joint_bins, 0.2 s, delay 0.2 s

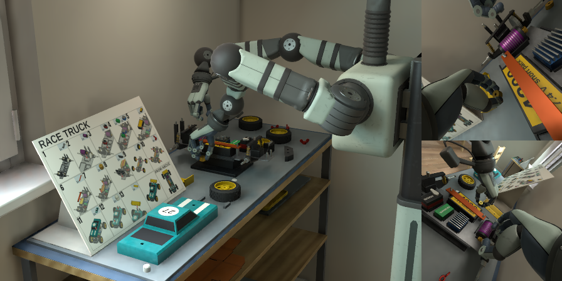R joints 105 -1 24 35 -38 -72 -39, 584 -13 143, -21 -7 -98, 4 100 -8, 15, tips 14 20 91, 14 59 91, 5 37 62, -8 34 55. L joints 116 20 57 110 65 21 8, 520 117 73, -1 1 -100, -98 -19 0, 12, tips 13 -26 104, 20 -50 105, 5 -51 105, -9 -36 47. Torso joints 676. Base. Camera -366 1640 772, 46 -82 -35, -87 -49 -1

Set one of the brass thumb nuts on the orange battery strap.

128 128 128 129 128 129 128 48 128 128 128 128 128 128 128 128 128 128 128 128 141 118 135 135 145 114 158 0 128 128 128 128 128 128 128 128 128 128 128 128 128 128 128 128
